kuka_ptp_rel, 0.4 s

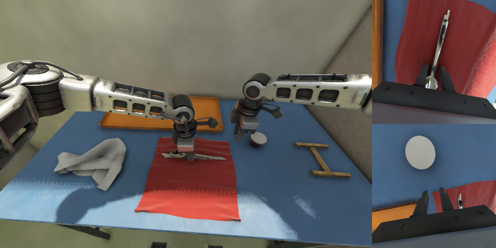R joints 92 38 -108 92 91 -73 -36, 477 -178 55, 0 0 -100, -100 2 0, 28. L joints 88 17 -108 96 -92 64 -12, 407 -2 27, -1 -14 -99, -100 2 0, 28. Torso joints 392. Base. Camera 121 4 467, 70 3 -71, 4 -100 0

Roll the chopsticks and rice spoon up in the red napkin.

R: PTP_REL {A1 -1.07, A2 -2.53, A3 0.34, A4 -1.96, A5 0.16, A6 -0.02, A7 0.57}
L: PTP_REL {A1 2.40, A2 2.08, A3 1.35, A4 0.28, A5 2.68, A6 2.84, A7 -2.59}
